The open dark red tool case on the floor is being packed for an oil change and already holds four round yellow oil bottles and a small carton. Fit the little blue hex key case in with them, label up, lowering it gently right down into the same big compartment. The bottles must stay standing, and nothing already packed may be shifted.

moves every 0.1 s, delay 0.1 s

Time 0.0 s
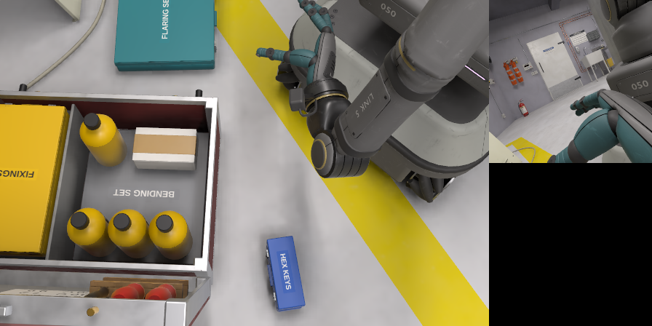C569 R514667367429521567564479574081t513490603i518589604m503590605e558594334

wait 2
R500502500499500503500
R501505500497501507500
R502509499494502513500
R503512499491503520500e506509494
R503516498488505526500e508512492
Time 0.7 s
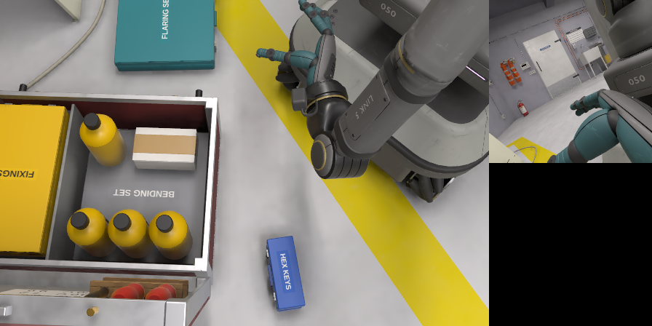C569 R515669367428517567566488574081t513490603i518589604m503590605e558596333

R504521497486506533500e510516490
R505525496483507538500e511519489
R506529494481509544500e513521489
R506533493478510549500e515523489
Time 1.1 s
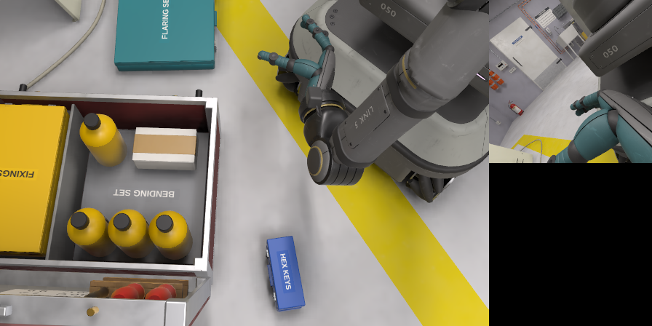C569 R516675366429501571569525568081t513490603i518589604m503590605e562602330

R505537490476512554500e517526489
R504542487473514559500e519527490
R502545483470516562500e520528491
R500549478467517563500e522530492
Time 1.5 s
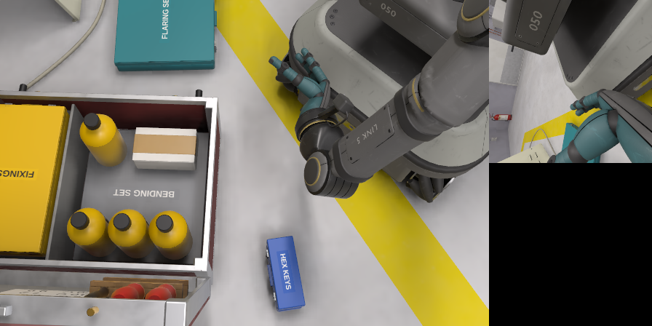C569 R518687363446481582543578546081t513490603i518589604m503590605e568611326

R497551472464519563500e525531493
R494553465461520563500
R491553458457521561500
R489552451454522558500e527530500
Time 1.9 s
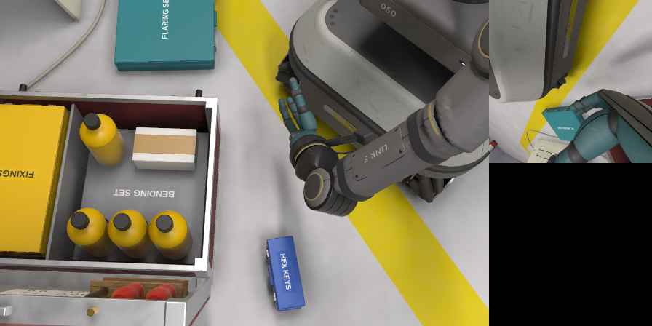C569 R518704354478490597480598506081t513490603i518589604m503590605e576622325

R488549445452522553500
R489545439450522548500
R490540435449521542500
R493535433448520536500
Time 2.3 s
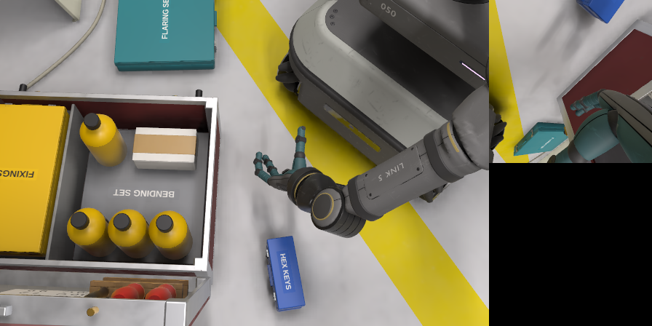C569 R515722335496536593425561474081t513490603i518589604m503590605e583632325

R496529433450518529500
R500523435452516523500e521524508
R503518439456514518500
R506514445460512513500
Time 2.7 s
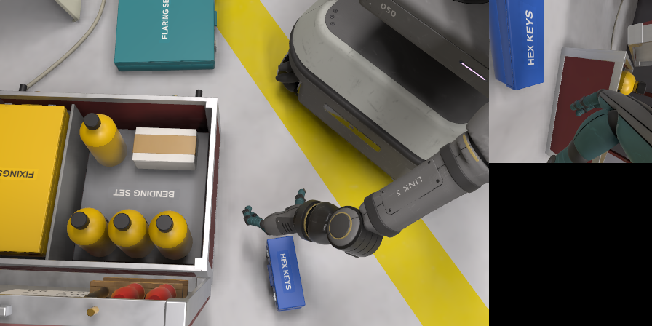C569 R514732315494575566407519469081t513490603i518589604m503590605e588638327

R508510453465511510500
R509507460470508506500
R508505469476506504500
R506503478483504502500
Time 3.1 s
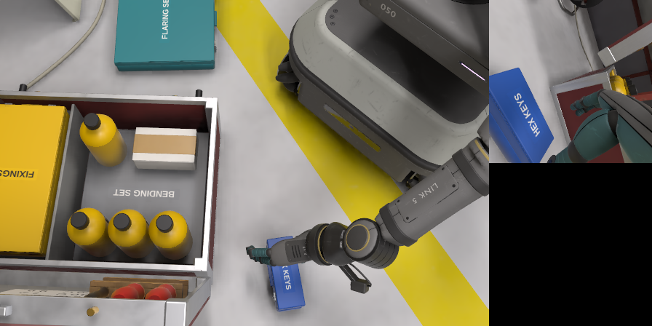C569 R516737296488595528402494480081t513490603i518589604m503590605e594644330

R503502488490503501500
hold
R500500498
hold
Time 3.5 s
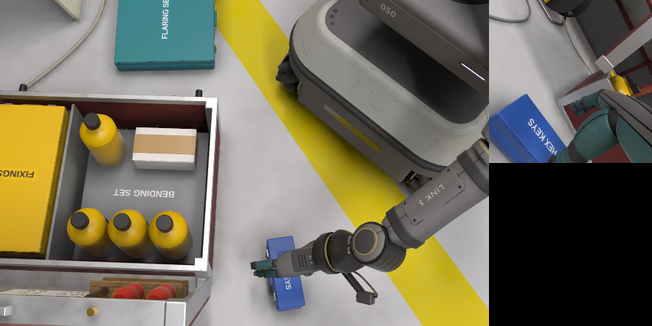C569 R517738291487598517402490484081t513490603i518589604m503590605e594646331

R500499500
hold
hold
Re496495497
Re492488494
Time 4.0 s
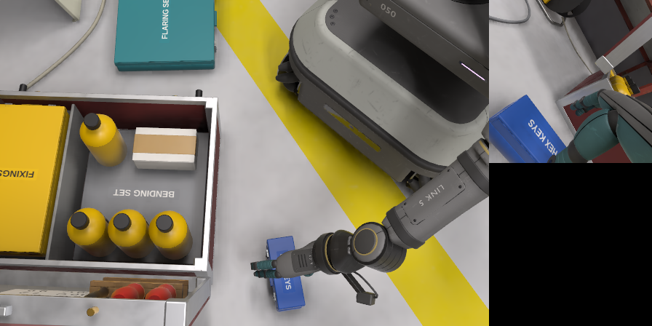C569 R517738291487598517402490484081t513490603i518589604m503590605e594645330

Re488483492
Re486482491
Re485482492
Re484483493
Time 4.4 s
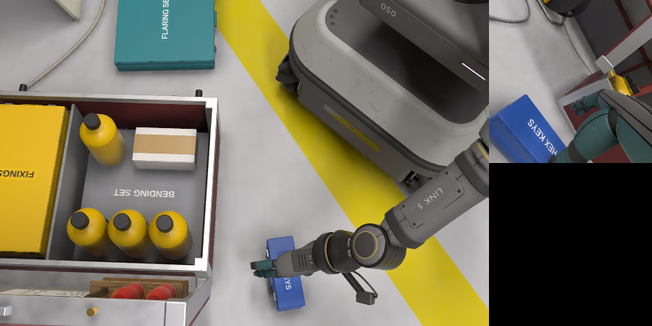C569 R517738291487598517402490484081t513490603i518589604m503590605e590640328

Re483484494
Re481486494
Re480485495
Re478485496
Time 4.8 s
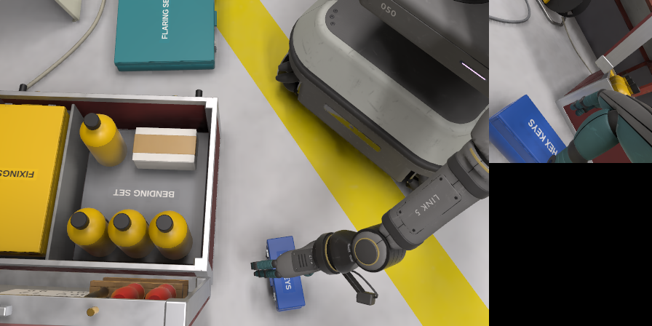C569 R517738291487598517402490485081t513490603i518589604m503590605e584635326

Re477487497
R500500500t500504501i500497501m500496500e477488499
R501504499i500495501m500495500
R502509499500499500500t500504501
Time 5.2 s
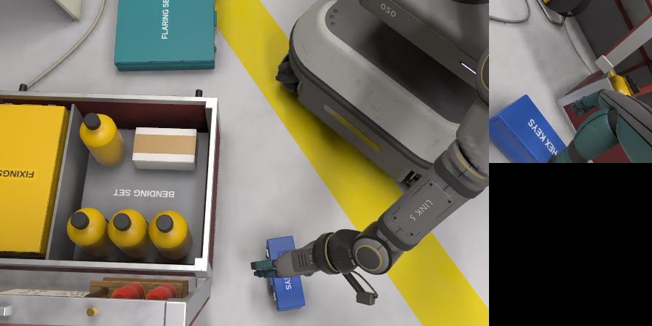C569 R517738291487598517402490485081t513492604i518587605m503588605e577631325

R502519499t500506501i500497501m500499500
R501527500t500501500i500499500m500499500
R500533500i500500499
R500533500i500501500
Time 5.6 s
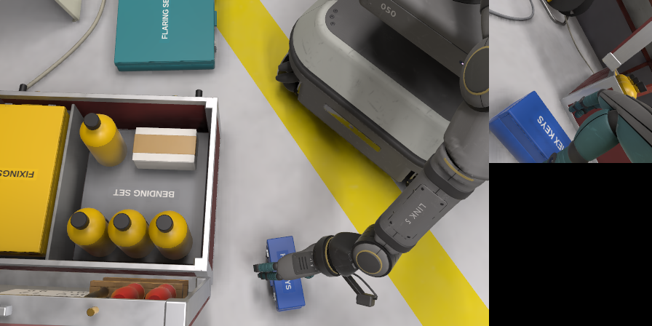C569 R518745290487598517402490484076t513496605i518583606m503585605e575639328

R500529500i500501500
R500523501
R500516500
R500510500
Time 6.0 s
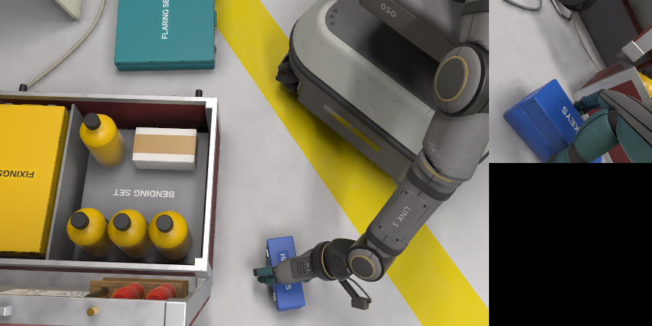C569 R518754291487598517402490484077t513495604i518584606m503585605e572649332

hold
hold
R500500500
Rt500504500i500497500m500496500
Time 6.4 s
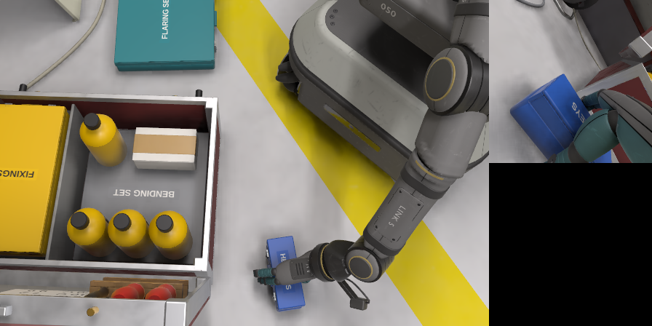C569 R518756290487598517402490484077t513495604i518584606m503585605e571651333

Rt500505500i500496500m500495500
Rt500505500i500496500m500495500
Rt500505500i500497500m500495500
Rt500505500i500497500m500495500
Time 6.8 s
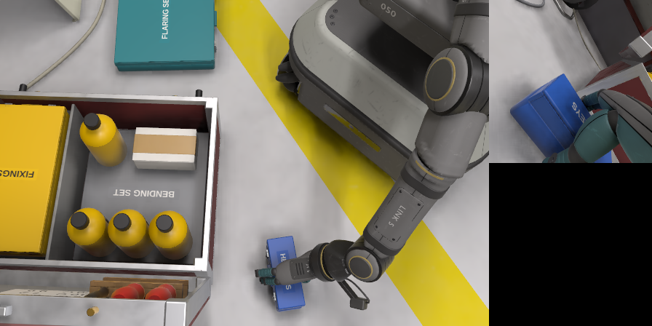C569 R518756291487598517402490484066t513501605i518579606m504579605e571651333

Rt500505500i500497500m500495500
Rt500505500i500497500m500495500
Rt500505500i500497500m500495500
Rt500505500i500497500m500495500
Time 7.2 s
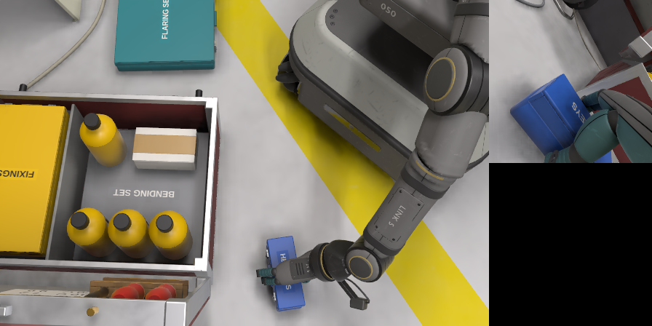C569 R518756291487598517402490484055t513506604i518575606m504572605e571651333

Rt500499500i500497500m500495500
Ri500497500m500495500
Ri500501500m500495500
Rm500498500
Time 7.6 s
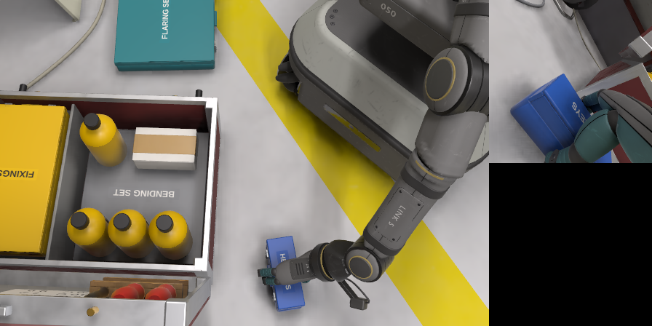C569 R518756291487598517402490484052t513505604i518573606m504567605e571651333

Rt500508500i500497500
Rt500517499i500490500m500496499
Rt501524497i500485499m500493498
Ri500488499m500492498
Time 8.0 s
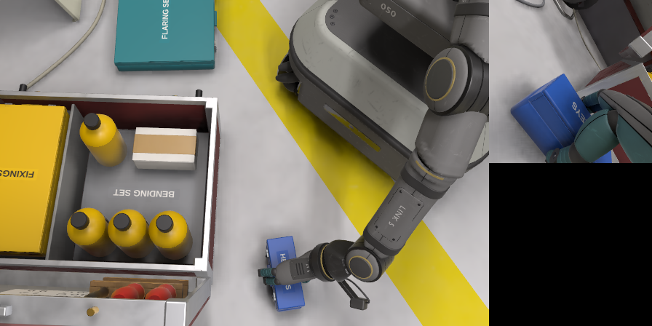C569 R518756290487598517402490484047t513509605i518569606m504567605e571651333

Rt501524496i500488499m500489498
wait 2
R499497501
R499492502
R498485504e504477488
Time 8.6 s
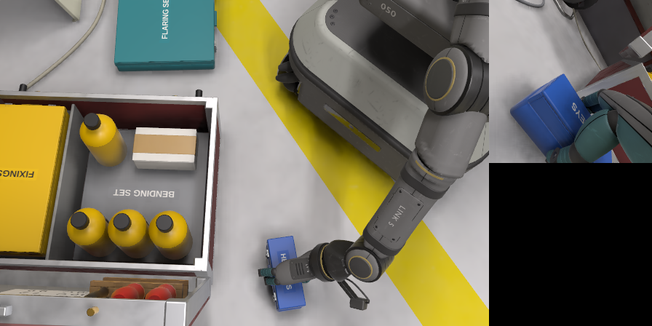C569 R518756291488598517402490484045t513508605i518567605m503566605e571649333

R498478506500499500500
R498468509500497500500
R497460511500494500500
R495451515500489500500
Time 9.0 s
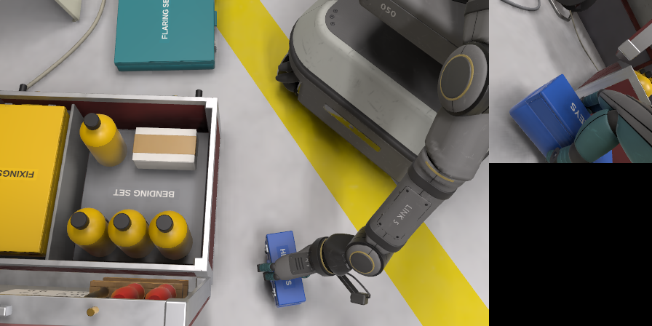C569 R517748293487598517402490482045t513508605i518567605m503566605e576637327

R493445519500484500500
R490443524501480500500
R487444527501478499500
R482446527501478499500
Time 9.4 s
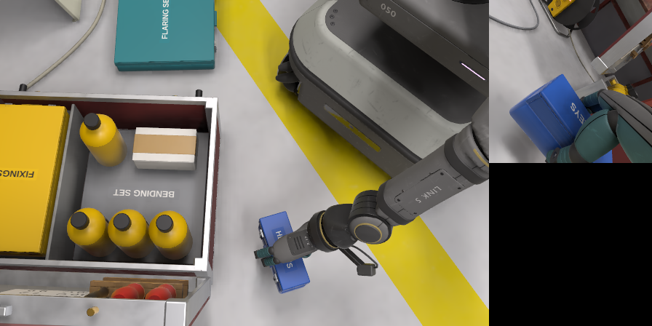C569 R515733297484598514406490467045t513508605i518567605m503566605e588627325

R478447524500477500500e548542524
R474450520499477500500e518532515
R470456520499476501500e494520504
R464464522500476500500e473510494
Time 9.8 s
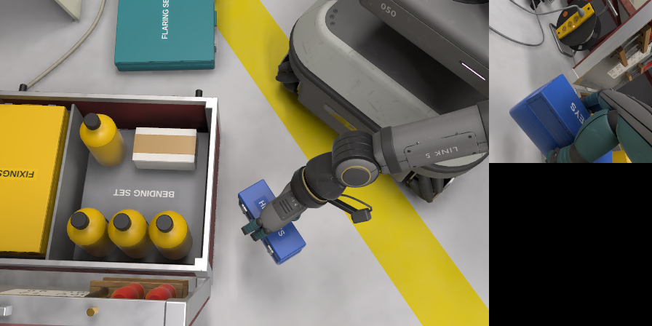C569 R507714307482598510420491441045t513508605i518567605m503565605e605639331

R459470524500475500500e457502488
R454477525500476500500e441493485
R451482525499476500500e429484486
R446487524499476501500e419484493
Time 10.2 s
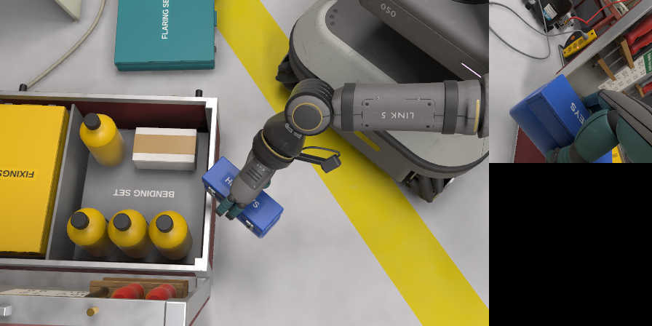C569 R494705314480598505439491421045t513508605i518567605m503565605e588638327

R443491523499476501500e414484502
R442497522500478501500
R445501520500481500500
R453506518500487500500e441501523
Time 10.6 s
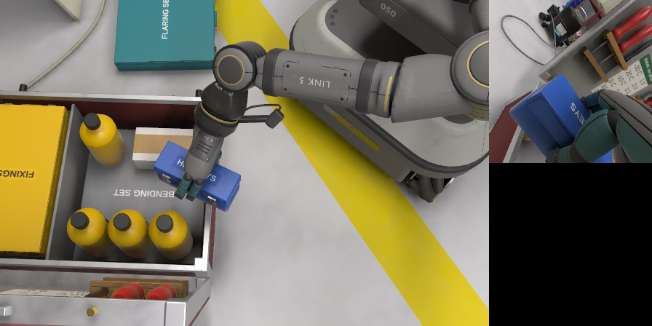C569 R475702322479598499462490408045t513508605i518567605m503565605e561635330

R463509514e454499521
R475509509e471497515
R484507505
R492504503
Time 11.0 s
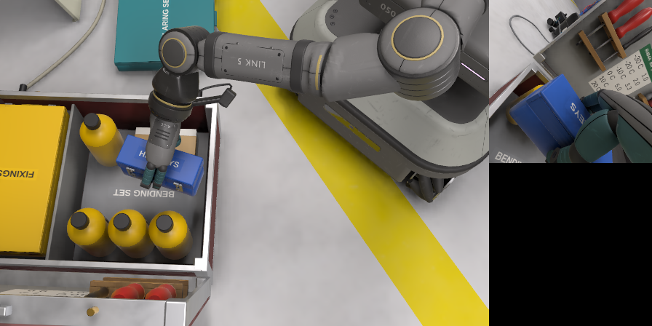C569 R463705326480598497470491405045t513508605i518567605m503565605e549635336

hold
Rt502524496i499491499
R500500500
hold
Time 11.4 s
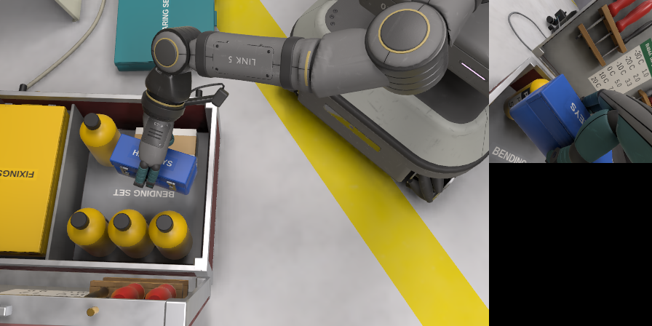C569 R462706327479598497470491405045t513508605i517567605m503565605e548635337

hold
R500503499
R500508498
R500518498
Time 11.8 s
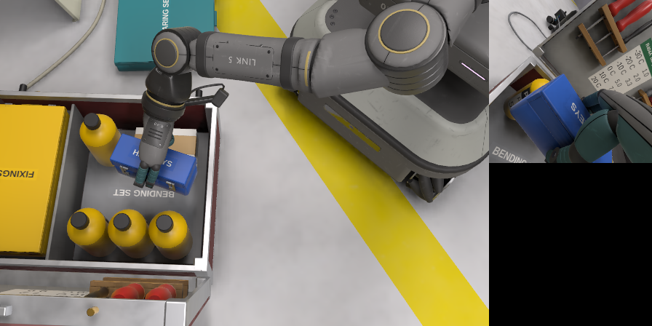C569 R462707326479598497470491405045t514508605i517567605m503565605e548636337

R500527499499500500500e490505508
R500534500e488505510
R500537500e483504513
R500538500e483508515
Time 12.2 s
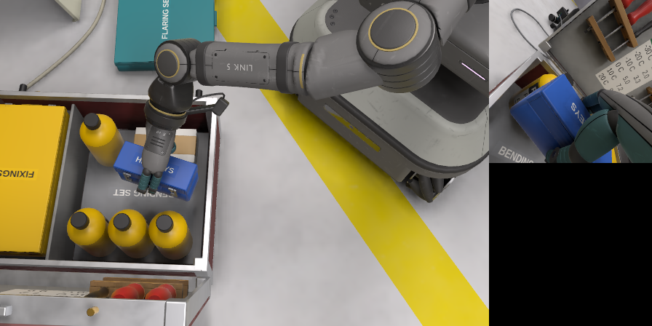C569 R462716326479598496470490405045t514508605i517567605m503565605e544638340

R500538500e482508517
R500536500
R500532500
R500527500e487510516
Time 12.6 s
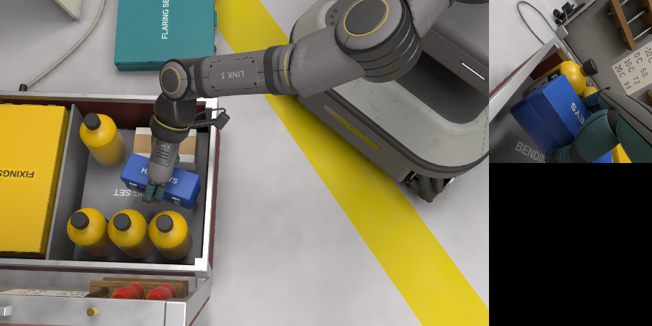C569 R462729326479598496470490405045t514508605i517567605m503565605e540641345

R500523500e488507515
R500518499t500525495m501491498e488505514
R500514499e492505511
R500510500
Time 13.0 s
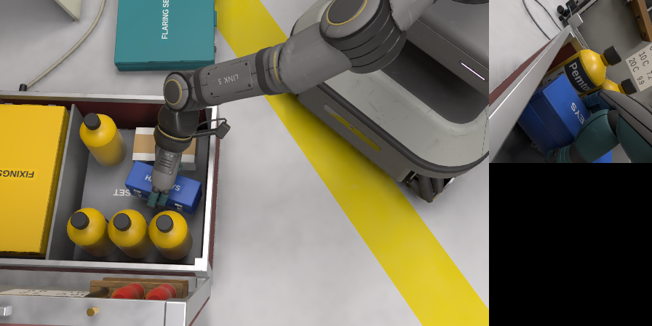C569 R462737326479598496470490405045t513508605i517567605m504565605e536643350

R500507501
R500504500
hold
hold
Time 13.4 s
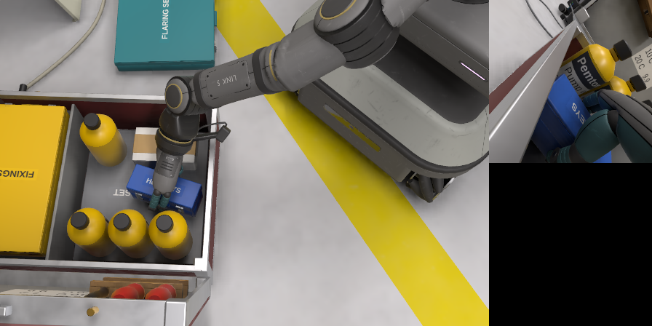C569 R462740326479598496470490405045t513508605i517567605m504566605e536645352

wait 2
R500500500
R500502500
R500504500
R500505500
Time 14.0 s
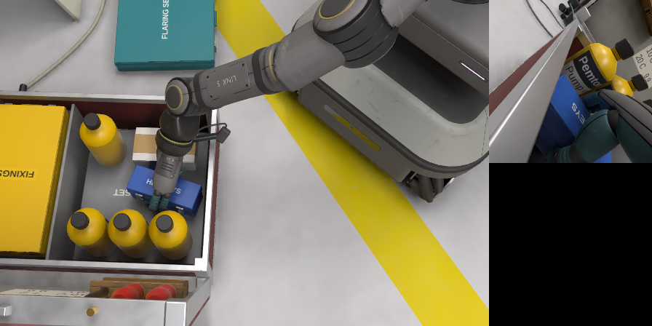C569 R462740326479598496470490405045t513508605i517567605m504566605e535645352

R500505500e495501507
R500504500e495500506
R500504500e495501506
R500499500e501501499
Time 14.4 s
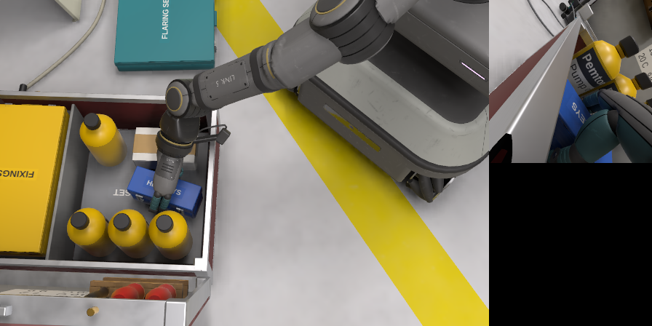C569 R462742326479598496470490405046t513508604i517567605m504566605e534645354

hold
hold
hold
hold
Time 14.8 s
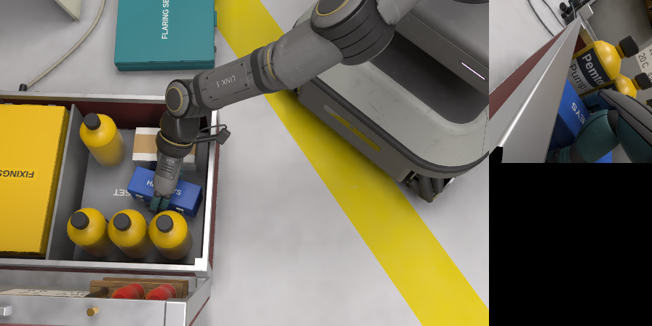C569 R462741326479598496470490405045t513508604i517567605m504566605e535646354

hold
R500500501t500515499i500495500m500494499
Rt500502500i500499500m500499500
Rt500499500i500501500m500501500
Rt500499500i500502500m500502500
Rt500499500i500502500m500502500
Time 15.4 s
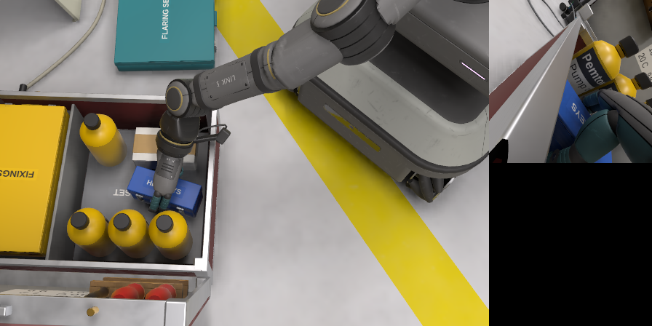C569 R462741326479598496470490405050t513506604i517569605m504567606e535646354

Rt500498500i500502500m500503500
Rt500494500i500507500m500508500
Rt500492500i500512500m500511500
Rt500495500i500508500
